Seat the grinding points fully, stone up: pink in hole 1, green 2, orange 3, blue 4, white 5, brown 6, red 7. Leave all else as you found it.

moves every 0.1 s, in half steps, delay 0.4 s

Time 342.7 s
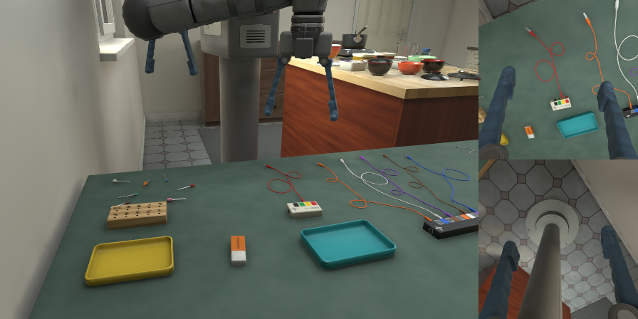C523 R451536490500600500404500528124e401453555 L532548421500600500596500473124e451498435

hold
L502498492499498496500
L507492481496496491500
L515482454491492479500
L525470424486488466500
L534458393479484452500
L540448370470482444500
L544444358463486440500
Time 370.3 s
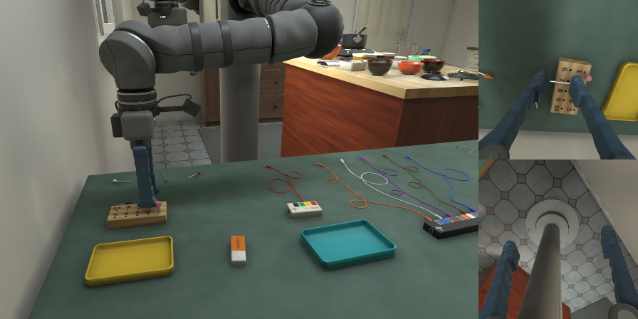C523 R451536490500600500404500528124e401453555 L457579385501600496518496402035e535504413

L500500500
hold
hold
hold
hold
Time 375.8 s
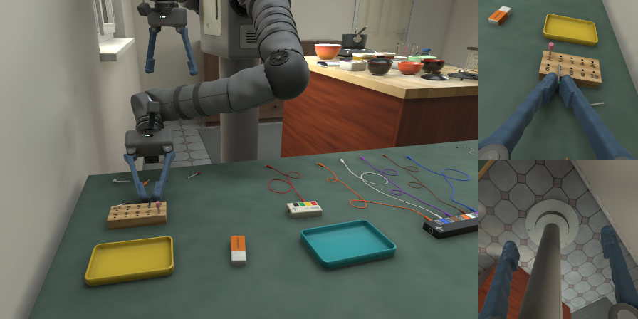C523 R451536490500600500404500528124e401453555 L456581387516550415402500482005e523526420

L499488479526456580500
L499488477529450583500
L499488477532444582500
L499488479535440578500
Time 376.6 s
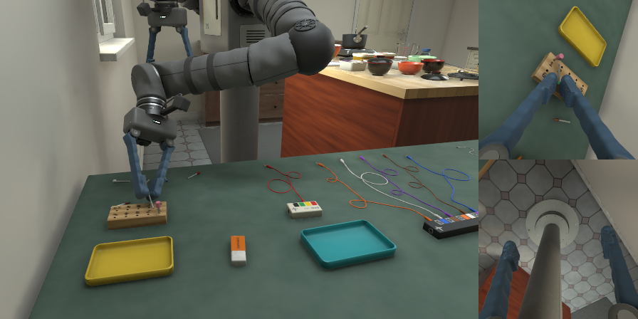C523 R451536490500600500404500528124e401453555 L457577383505572431430453446005e533511415

L499488477546424556500
L497486477548424550500
L499486479549424545500
L499486479546428538500
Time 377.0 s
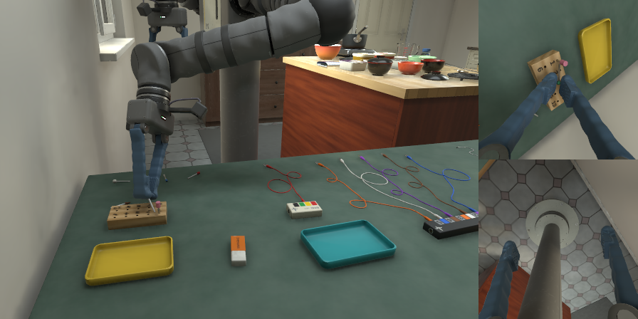C523 R451536490500600500404500528124e401453555 L456575379495586448480449417005e540497413

L500490484539442528500
L498494489528460519500
L499496496516478510500
L500498498
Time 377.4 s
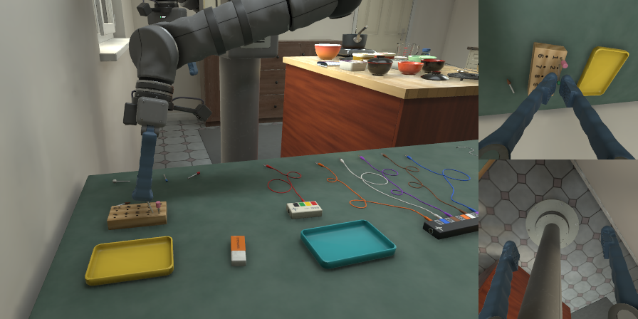C523 R451536490500600500404500528124e401453555 L456573375486594469532475409005e543486412

hold
hold
L500506500
L500510500500502500500
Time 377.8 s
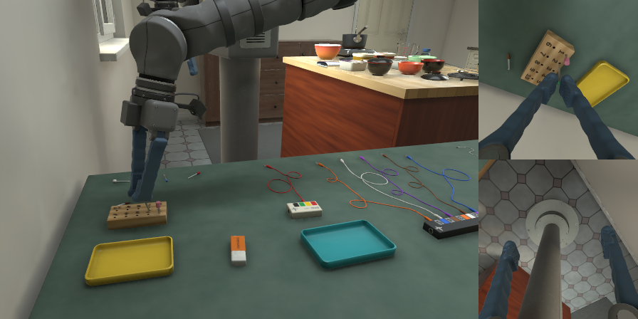C523 R451536490500600500404500528124e401453555 L456572373480596482559497419005e543483412

L498512500
hold
L499506498
L499504498
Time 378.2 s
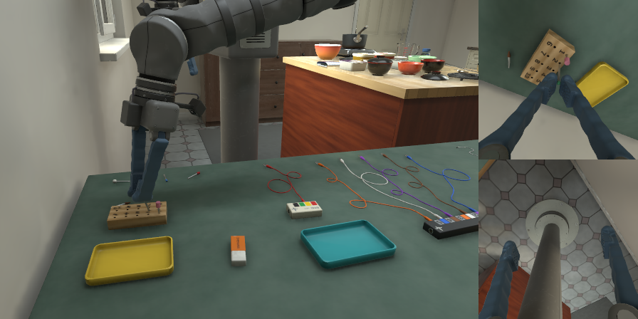C523 R451536490500600500404500528124e401453555 L456572373480597483560498420005e543483412

L499504498
L498502500498500501500
L500502500489500510500
L503500503483500519500
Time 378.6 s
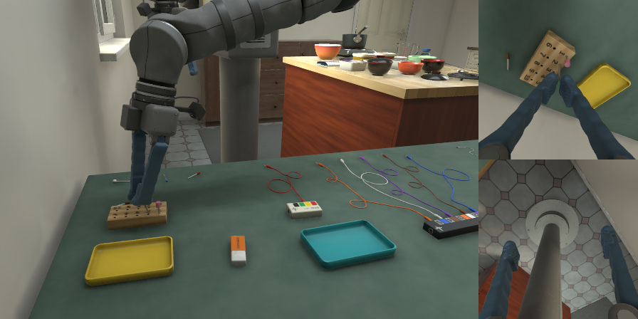C523 R451536490500600500404500528124e401453555 L456573373480597483559498419005e543484412

L507500504480500524500
L508500508480500524500
hold
L502500507494502509500
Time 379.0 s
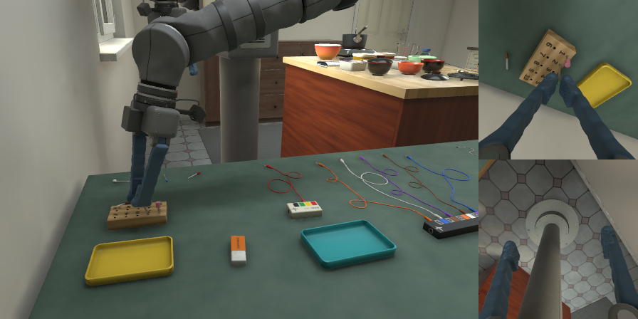C523 R451536490500600500404500528124e401453555 L456574373477595480559497419005e543483412

hold
hold
L500500500
hold
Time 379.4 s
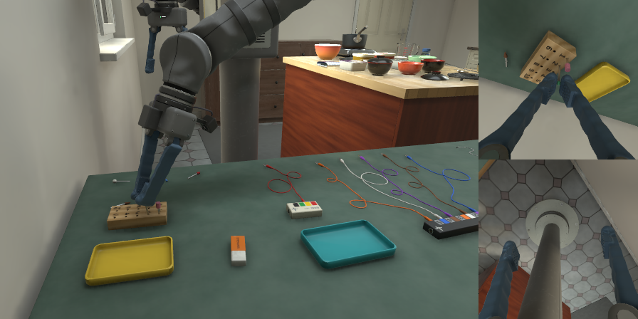C523 R451536490500600500404500528124e401453555 L457574373467590471560496420005e545470414

L500502500
L500504500497500503500
L502508500
L502512500
L501518502
L500518502
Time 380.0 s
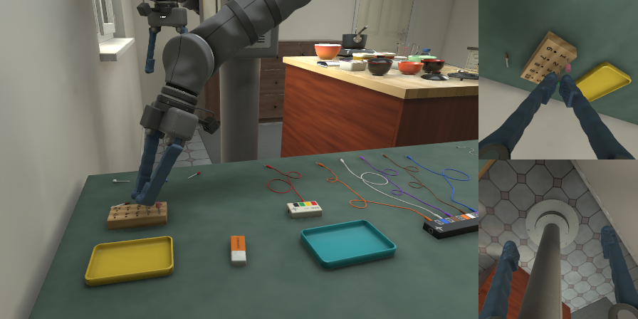C523 R451536490500600500404500528124e401453555 L457574374465589470559496420005e545469414

hold
hold
L500502500500500500506
hold
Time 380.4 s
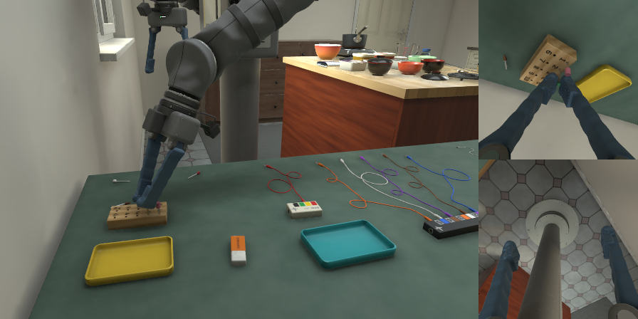C523 R451536490500600500404500528124e401453555 L457576374464588469559496420004e546470414

hold
hold
hold
hold
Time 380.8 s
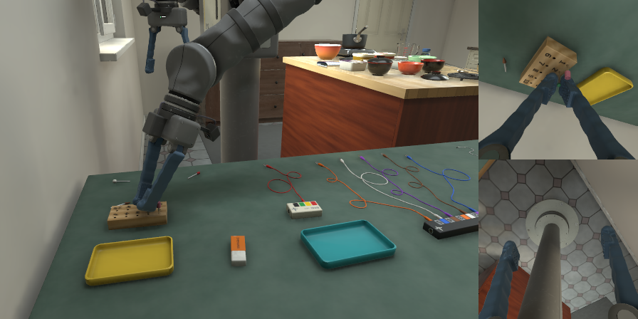C523 R451536490500600500404500528124e401453555 L457577374464588469559496420004e545471414

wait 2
L500488500
L500478502502498500500
L497474512506492499500
L493480529513482497507
L484496560526464494500
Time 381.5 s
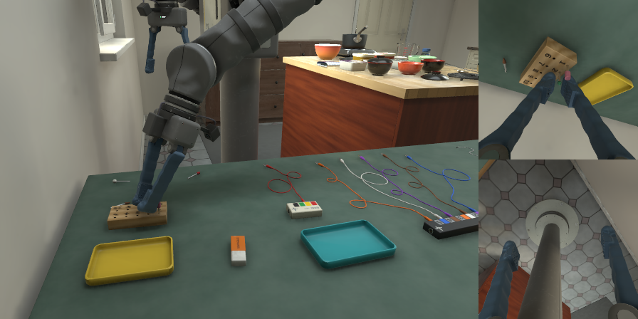C523 R451536490500600500404500528124e401453555 L457577374464588469559496420010e545471414

L475512589539446491500
L469524614547428485500
L467530628548418479500
L467530630545416476500e445680499
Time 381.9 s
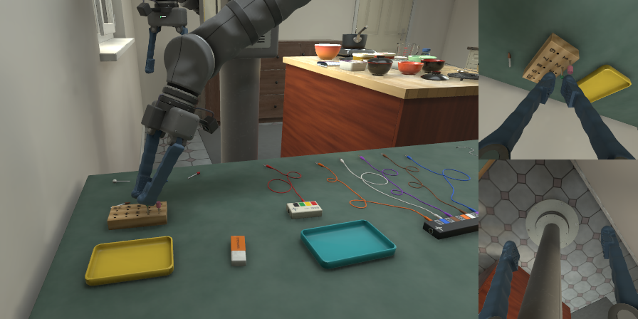C523 R451536490500600500404500528124e401453555 L457573376466589471563498422010e546469414

L469528620539420474500
L473520594528438478500
L478514567519456482500
L487506538509476488500
